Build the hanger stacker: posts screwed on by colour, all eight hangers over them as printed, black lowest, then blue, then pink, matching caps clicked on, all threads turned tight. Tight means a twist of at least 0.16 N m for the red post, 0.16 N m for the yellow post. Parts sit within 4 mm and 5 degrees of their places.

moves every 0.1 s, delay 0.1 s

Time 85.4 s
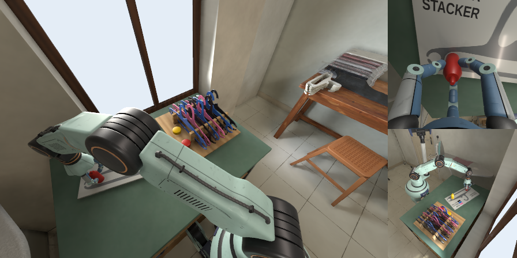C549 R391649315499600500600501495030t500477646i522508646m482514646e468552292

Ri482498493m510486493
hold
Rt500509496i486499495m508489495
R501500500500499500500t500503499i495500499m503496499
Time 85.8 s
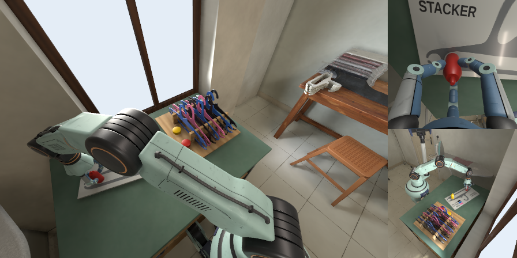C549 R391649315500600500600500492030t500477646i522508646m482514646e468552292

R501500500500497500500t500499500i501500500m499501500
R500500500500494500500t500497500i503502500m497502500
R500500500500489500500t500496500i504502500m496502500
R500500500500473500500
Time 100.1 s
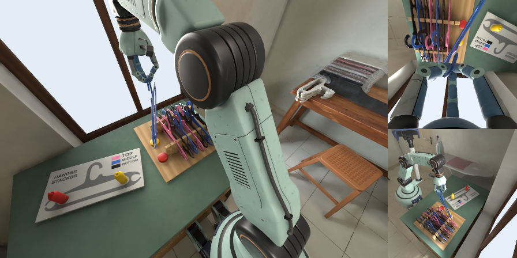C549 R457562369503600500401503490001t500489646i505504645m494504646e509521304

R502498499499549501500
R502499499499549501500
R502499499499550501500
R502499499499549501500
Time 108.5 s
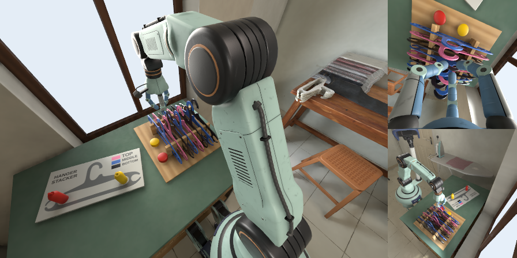C549 R463600374500600498448502585020t500482647i515509646m485509647e513520304

R505498506500451499500
R504498506500451499500
R504499506500452499500
R505502505500453499500
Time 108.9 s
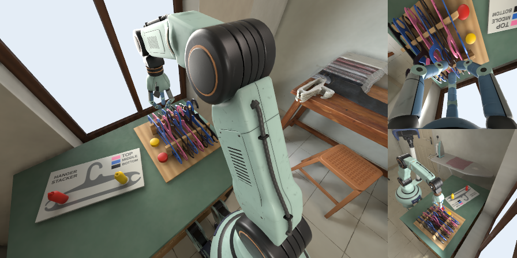C549 R466599376503600499404503528020t500482647i515509646m485509647e513521306

R505507505500454498500
R504511505500457498500
R503515505500466499500
R503517503500476499500
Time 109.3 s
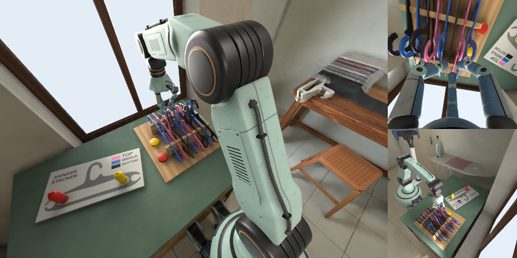C549 R468601379505600501408505461020t500482647i515509646m485509647e512521307

R502514502500486499500
R501510500500494499500
R500505500500498500500
hold
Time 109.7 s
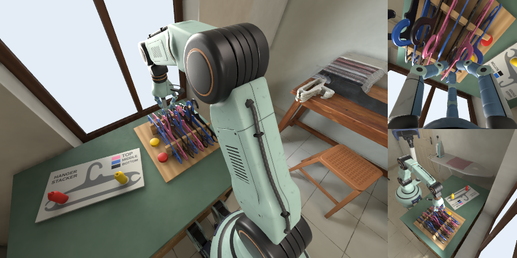C549 R469608380506600502420505440020t500482647i515509646m485509647e512522308

hold
R501504500
R501510499
R501514499500500501500
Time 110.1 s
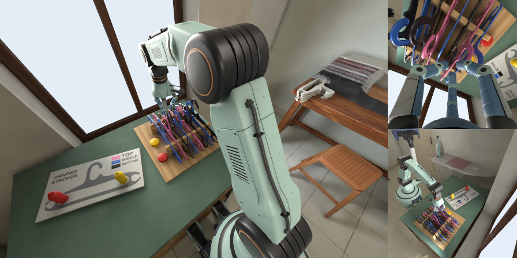C549 R469608380505600502420505440020t500482647i515509646m485509647e512522308

R501514500
R501511500
R500508500
hold
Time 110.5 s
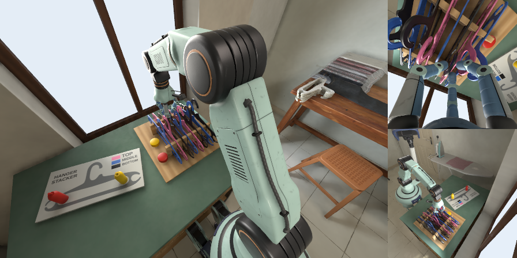C549 R469614379504600501420504440020t500482647i515509646m485509647e511523309

hold
R500500500
hold
Rt500505500i496498500m505497500
hold
Rt500505500i496498500m505497500
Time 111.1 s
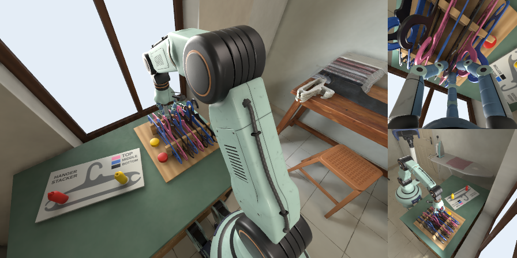C549 R469615379504600502420504440018t500483647i515508646m485508647e511523309

Rt500505500i496498500m505497500
Rt500505500i496498500m505497500
Rt500500499i496497500m501500499
Ri495497500
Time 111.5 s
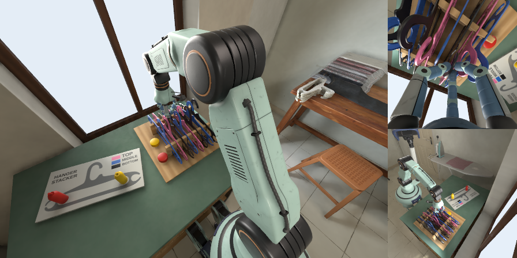C549 R469615379504600502420504440007t500488647i510506647m491506648e511523309

Ri495496500
Rt500501500i498498499m501499500
Rt500507497i494496495m507495496
Rt500512495i489493491m513492492
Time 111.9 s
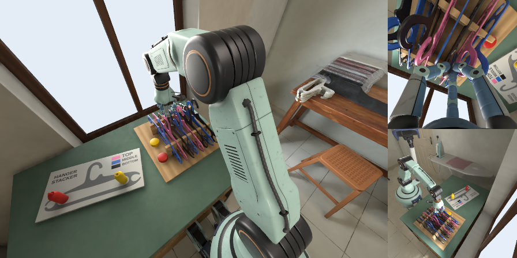C549 R469615379504600502420504440006t500486647i507504648m491506647e511523309

Rt500514493i485491489m516490489
Ri486491490
R500497500m514491491
R500493500t500512494
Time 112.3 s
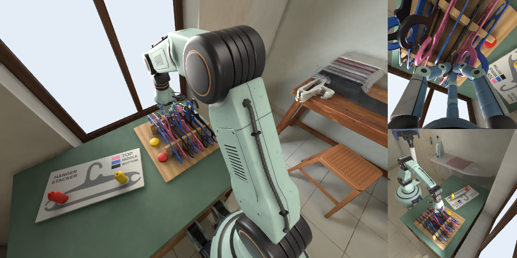C549 R469615379504600502420504440001t500489646i505504646m494504645e511523309

R500484500
R500474500
R500462500
R500453500
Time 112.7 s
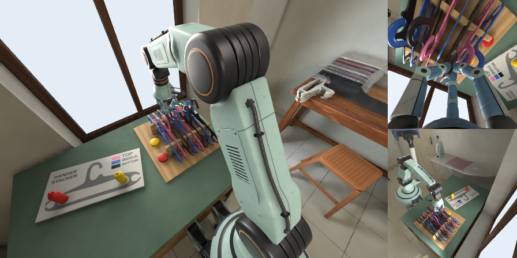C549 R469608379504600502420504440001t500489646i506504646m494504645e512522308

R500445500
R500443500
R500443500499504500500
R501445499499510500500
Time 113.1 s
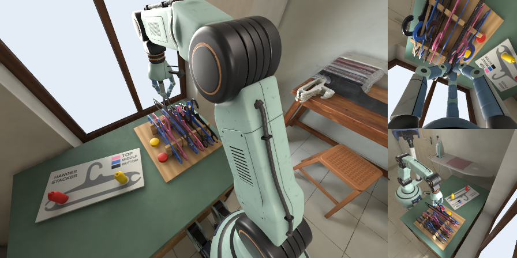C549 R469585380504600502420504440001t500489646i506504646m494504645e514520305

R502455498500520501500
R503466498500530501500
R503478499499540501500
R502489499499546502500
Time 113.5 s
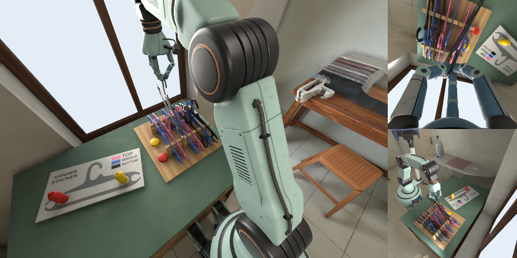C549 R469565379503600501406503465001t500489646i506504646m494504645e514521307

R502495499499548502500
R502497499499549501500
R502498499499549501500
R502499499499549501500
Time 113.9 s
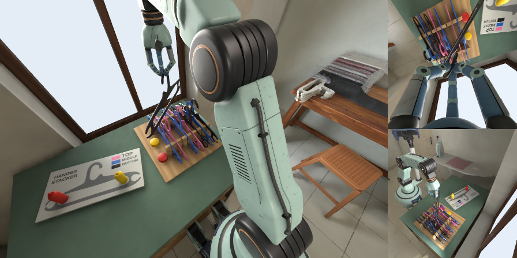C549 R470562379501600498406501535001t500489646i506504646m494504645e514521308

R502500499498550501500
R502501500498550501500
R502501501498549501500
R501501500498549501500
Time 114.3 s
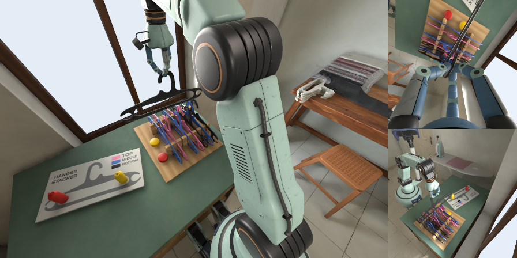C549 R471562378498600497455502589001t500489646i506504646m494504645e515520307

R501502500498550501500
R502504500497549501500
R502507501497547501500
R501513501497545500500
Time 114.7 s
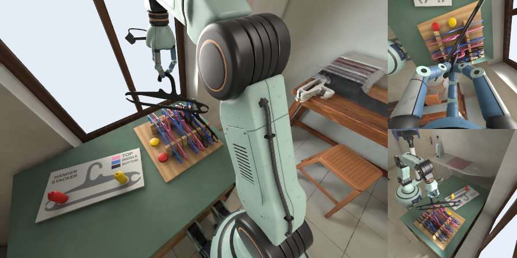C549 R472563378494600497527505596001t500489646i506504646m494504645e517519306

R500523501498538500500
R500534501498529500500
R500542501499518501500
R500546501500509501500
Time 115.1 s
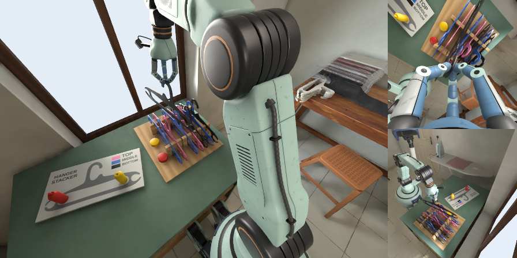C549 R472573379492600497575508566001t500489646i506504646m494504645e518517304

R500542499500503500500
R500534499
R500523500
R501513500
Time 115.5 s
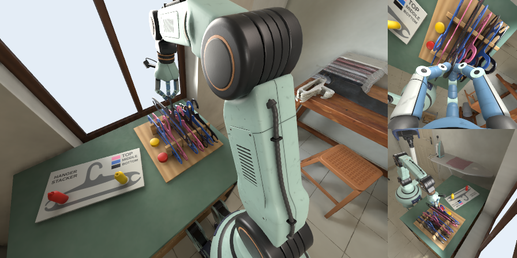C549 R472591379492600497580508560001t500489646i506504646m494504645e518517304

R500505499
hold
hold
hold
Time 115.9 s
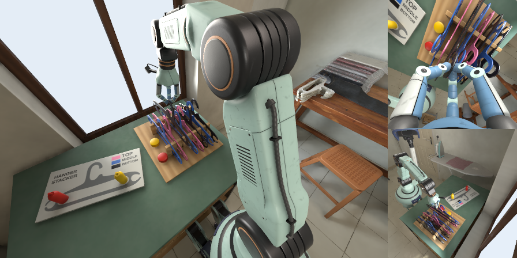C549 R472594378492600497580508560001t500489646i506504646m494504645e518517304

R503502502500501500500
R505504504
R503506503500501500500
R501506501
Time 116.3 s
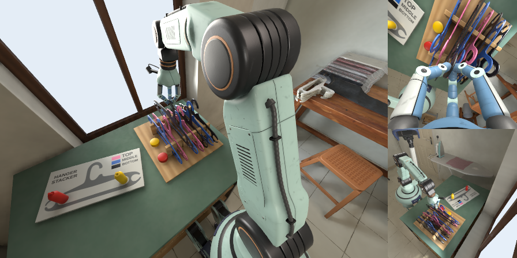C549 R473595379492600497580508559001t500489646i506504646m494504645e518518304

R500506500
R500506500
hold
hold
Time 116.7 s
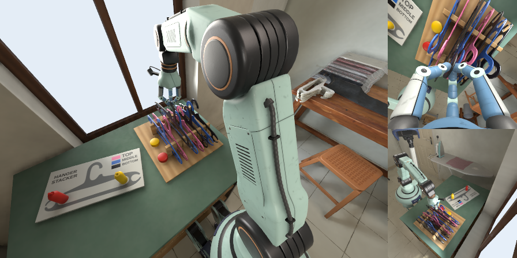C549 R473598379492600497580508559001t500489646i506504646m494504645e518518305

R500498500
R500495500
R500493500
R500492500
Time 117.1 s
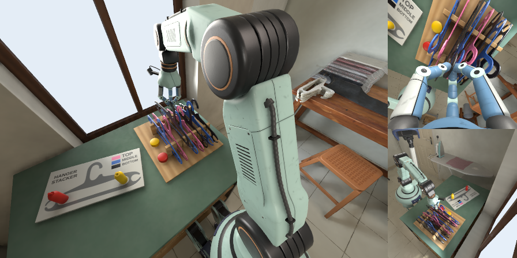C549 R473597379492600497580508559001t500489646i506504646m494504645e518518305

hold
hold
hold
R500502498
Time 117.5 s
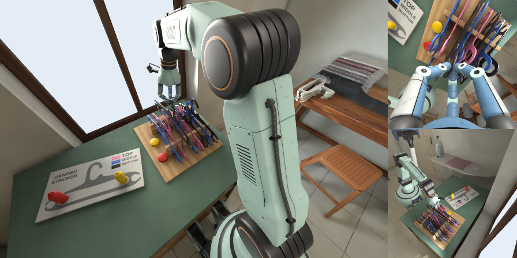C549 R473595379492600497580508559001t500489646i506504646m494504645e518518304

R500504497
R500505498
R500505499
R500506500
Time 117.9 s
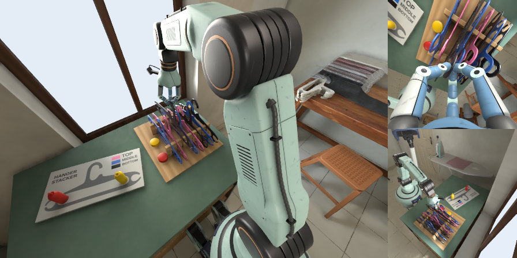C549 R473596379492600497580508559001t500489646i506504646m494504645e518517304

R500506500
hold
R500501500
hold
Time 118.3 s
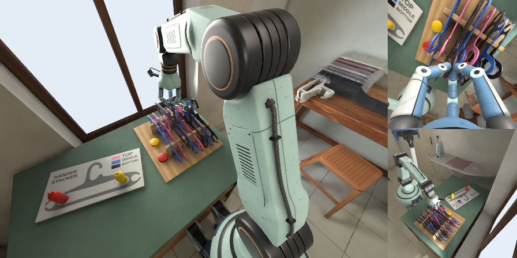C549 R473598379492600497580508559001t500489646i506504646m494504645e518518304

hold
R499506500
R498513500501500499500
R497521501
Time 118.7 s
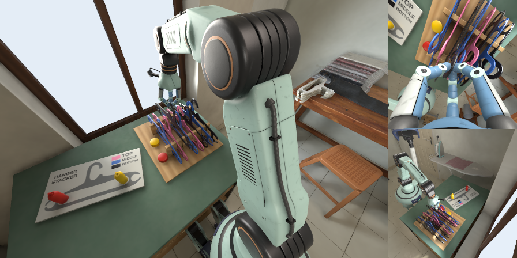C549 R473599379492600497580508559001t500489646i506504646m494504645e518518305

R497526500501500498500
R499527500
R500524500
R500516500
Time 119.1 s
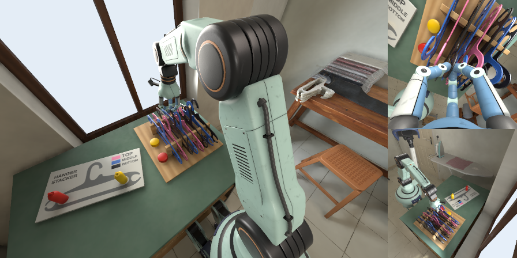C549 R472610379494600498581506559001t500489646i506504646m494504645e516520307

R500510500
R500504500
hold
hold
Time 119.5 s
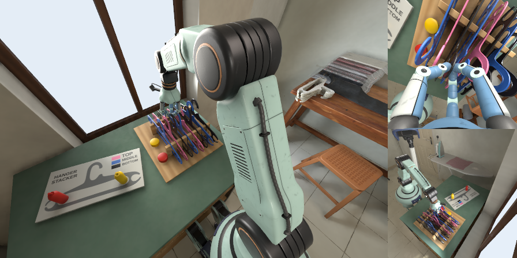C549 R472615379494600499581506559001t500489646i506504646m494504645e515521308

Rt500506497i493495496m507495496
Rt500501500i499500500m501500500
Rt500498500i502501500m498501500
Rt500496500i503502500m496502500
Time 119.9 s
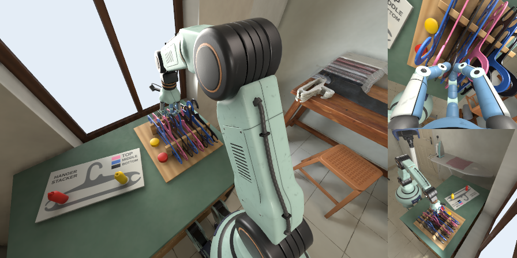C549 R472615379494600499581506559002t500488647i506504646m494505646e515521308

Rt500494500i507504500m493503500
Rt500494499i507503500m493503500
Rt500498500m495502501
Ri504501500m497501501
